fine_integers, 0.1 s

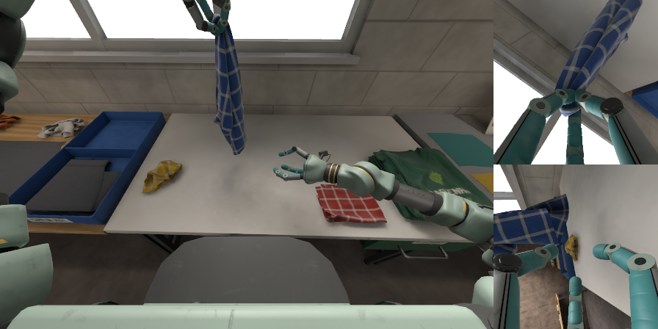R 491 -125 989, 53 78 -34, -58 4 -81, 50, tips 0 -33 147, 29 16 146, -29 16 146. L 587 68 1355, 59 -19 -79, -68 41 -61, 0, tips 0 5 148, 5 -4 148, -8 -7 149. Base. Head 0 49. Camera 104 -1 1429, 66 0 -75, 0 -100 0
49122,-12545,98881,-16267,10202,-488,5018,0,-3323,14664,2861,1639,14644,-2880,1628,14621,58748,6837,135468,-13485,22465,-6770,0,0,522,14831,459,-387,14782,-810,-672,14863,0,0,0,-1,8490

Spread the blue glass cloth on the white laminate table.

49138,-12671,98852,-16476,9829,-185,4999,0,-3388,14670,2857,1627,14649,-2947,1641,14620,58408,6911,135488,-10856,23460,-5873,2864,0,-1891,13340,-2198,1284,12605,2052,1224,12689,-1,-12,0,5,8489
